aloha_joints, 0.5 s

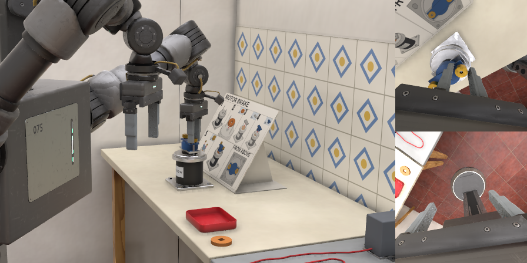R joints 138 -3 -84 108 -73 46 -149, 314 43 336, 0 0 -100, 0 -100 0, 110. L joints 130 47 86 75 69 32 -50, 195 798 168, 0 0 -100, -18 -98 0, 31. Torso joints 707. Camera 785 -1153 621, -28 94 -21, 96 29 1
[2.275, 0.826, 1.507, 1.314, 1.206, 0.560, -0.875, 0.28, 2.406, -0.047, -1.468, 1.892, -1.279, 0.794, -2.604, 1.00, 0.707]

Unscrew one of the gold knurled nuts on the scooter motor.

[2.282, 0.827, 1.505, 1.311, 1.207, 0.565, -2.002, 0.28, 2.408, -0.047, -1.467, 1.890, -1.280, 0.797, -2.605, 1.00, 0.706]
